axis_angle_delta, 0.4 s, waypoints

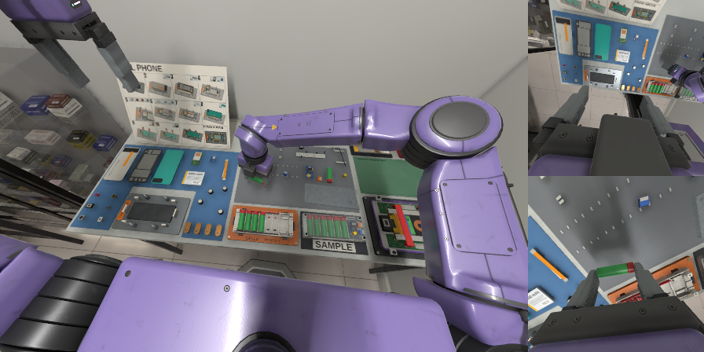R 423 71 872, 0 0 -100, -33 -94 0, 64. L 406 347 1199, 0 0 -100, 0 -100 0, 94. Base. Head 7 58. Camera 119 9 1383, 53 7 -85, 12 -99 0

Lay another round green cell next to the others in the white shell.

right position: -5.8 -2.7 -0.1; rotation: 0.00 0.00 1.00 49.7; gripper: 5.4
left position: 0.0 0.0 0.0
base: 0.0 0.0 0.0
